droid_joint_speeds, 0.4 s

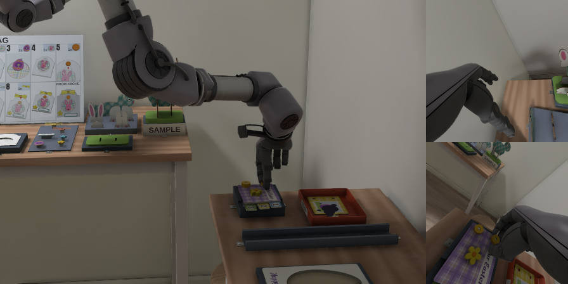R joints 1 23 78 57 -62 -66, 418 -359 48, -1 -1 -100, 64 77 -1, 24, tips 15 28 124, 22 67 126, 5 66 125, -11 40 65, -27 37 59. L joints 23 23 88 24 -74 -1, 593 424 282, 0 0 -100, -100 0 0, 96, tips 15 12 123, 26 -105 124, 5 -106 125, -16 -106 122, -40 -102 103. Torso joints 731. Base. Camera -656 -1325 609, 65 69 -31, 73 -68 0

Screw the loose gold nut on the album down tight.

[0.83, -0.18, -1.10, -0.31, -1.14, -1.97, 0.94, 0.001, 0.009, 0.000, 0.000, -0.004, -0.002, 0.000, -0.010, 0.000, 0.000, 0.000, 0.000, 0.000, 0.000, 0.000, -0.02, 0.00, 0.02, 0.00, 0.00, 0.01, 0.00, 0.000, 0.000, 0.000, 0.000, 0.000, 0.000, 0.000, 0.000, 0.000, 0.000, 0.000, 0.000, 0.000, 0.000, 0.000, 0.000, 0.000, 0.000, 0.000]
